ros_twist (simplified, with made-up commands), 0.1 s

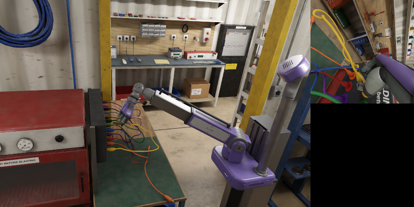R 765 -180 405, 50 -16 -85, 22 97 -5, 15, tips 12 31 122, 23 61 123, 5 62 123, -8 28 64, -17 31 56. Base. Camera 946 1019 1157, -27 -85 -45, -96 27 8

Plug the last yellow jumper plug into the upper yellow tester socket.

twist: {linear: {x: 0.100, y: -0.033, z: -0.040}, angular: {x: -0.03, y: 0.01, z: 0.55}}
gripper: {position: 0.000}
thumb: {thumb_x: 0.000, thumb_y: 0.000, thumb_z: 0.000}
index: {index_x: 0.000, index_y: 0.000, index_z: 0.000}
middle: {middle_x: 0.000, middle_y: 0.000, middle_z: 0.000}
ring: {ring_x: 0.000, ring_y: 0.000, ring_z: 0.000}
little: {little_x: 0.000, little_y: 0.000, little_z: 0.000}
cmd_vel: {linear: {x: 0.000, y: 0.000}, angular: {z: 0.00}}
